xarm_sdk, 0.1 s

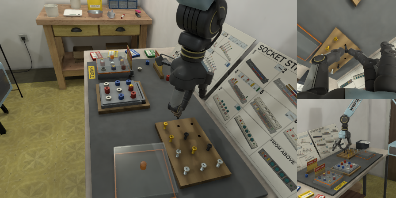R 642 181 108, 3 4 -100, 71 71 5, 9, tips 0 -18 175, 30 106 171, 0 14 178, -30 105 171. Camera 434 -233 483, 19 77 -61, 98 -18 7
arm.set_servo_cartesian([642.1, 181.2, 108.4, 177.2, -0.1, 135.1])
arm.set_gripper_position(49)
arm.move_thumb(0.0, -17.7, 175.3)
arm.move_index(30.3, 106.0, 171.2)
arm.move_middle(0.0, 14.4, 177.5)
arm.move_ring(-30.3, 105.5, 170.9)

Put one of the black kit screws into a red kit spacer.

arm.set_servo_cartesian([616.5, 209.5, 138.3, 177.3, -0.2, 135.1])
arm.set_gripper_position(0)
arm.move_thumb(0.0, -10.8, 173.2)
arm.move_index(30.3, 101.9, 173.2)
arm.move_middle(0.0, 4.0, 173.6)
arm.move_ring(-30.3, 97.5, 174.9)
